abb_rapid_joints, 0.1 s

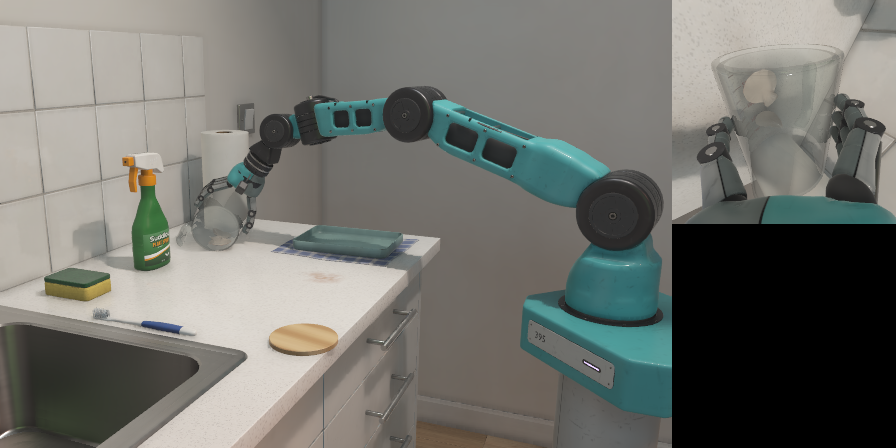R joints 55 64 42 -15 38 -21, 526 -611 71, 49 -35 -80, 78 -24 58, 103, tips 0 -61 121, 19 56 123, 0 57 123, -19 58 123. Camera 848 792 395, -38 -90 -24, -92 39 0
MoveAbsJ [55.1,64.2,41.9,-14.8,37.9,-21.5], vmax, fine, tool0;
g_MoveTo 103.4;
Set_thumb [0.0,-61.1,121.0];
Set_index [19.3,56.2,122.9];
Set_middle [0.0,57.0,122.7];
Set_ring [-19.3,57.8,122.5];

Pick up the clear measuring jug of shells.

g_MoveTo 97.6;
Set_thumb [0.0,-57.1,124.0];
Set_index [19.3,50.2,124.8];
Set_middle [0.0,49.0,124.7];
Set_ring [-19.3,50.8,125.5];
